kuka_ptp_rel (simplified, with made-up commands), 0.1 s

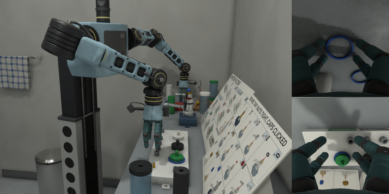R joints 101 61 -123 118 83 -66 -48, 399 -248 101, 0 0 -100, -26 97 0, 50, tips 18 -33 131, 19 33 131, -19 33 131, -19 -33 131. L joints 26 95 -75 68 -62 48 -113, 251 676 19, 0 0 -100, 26 -97 0, 54, tips 19 35 131, 19 -35 131, -19 -35 131, -19 35 131. Torso joints 786. Base. Camera 709 -1014 464, -39 89 -24, 92 40 0

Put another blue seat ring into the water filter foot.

R: PTP_REL {A1 0.97, A2 0.04, A3 -0.46, A4 0.27, A5 0.52, A6 -0.16, A7 -0.04}
R: GRIP(50.8)
L: PTP_REL {A1 3.96, A2 0.44, A3 -3.21, A4 0.50, A5 -0.73, A6 0.53, A7 0.36}
L: GRIP(54.5)
SET_torso({t1 -3.3})
